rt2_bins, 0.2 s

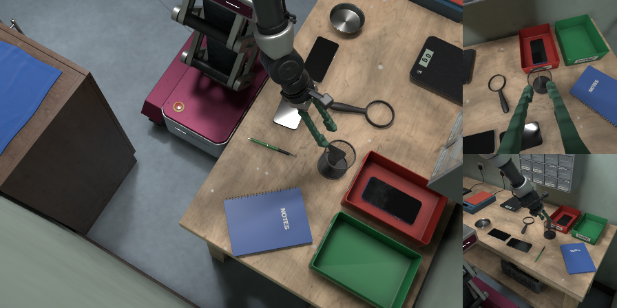R 372 494 173, -1 58 -82, 100 1 0, 30. Camera 840 489 1180, -29 -16 -94, -50 86 1

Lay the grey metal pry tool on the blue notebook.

0 127 130 126 127 127 129 176
